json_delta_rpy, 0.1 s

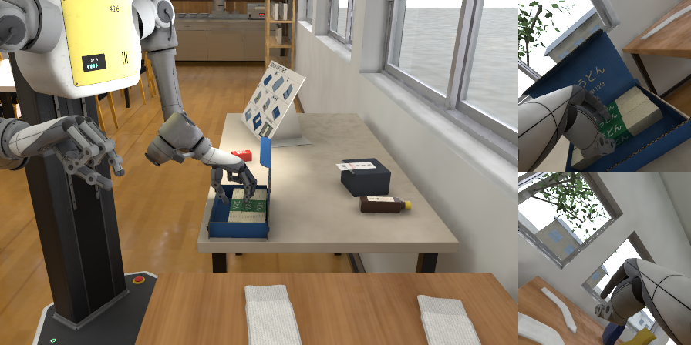R 578 -403 302, 75 14 -64, 58 31 75, 5, tips 16 35 134, 17 65 136, 7 47 81, -11 44 71. L 499 51 53, 15 9 -99, -85 -49 -17, 38, tips 14 -24 135, 26 -76 136, 7 -80 136, -11 -46 60. Base. Camera 1107 -827 573, -48 79 -39, 85 52 0

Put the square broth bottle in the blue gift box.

{"right": {"grip": 0.04}, "left": {"position": {"x": -0.4, "y": 0.0, "z": 11.4}, "grip": 0.34, "ring": {"ring_x": 0.0, "ring_y": 0.3, "ring_z": 1.4}}}
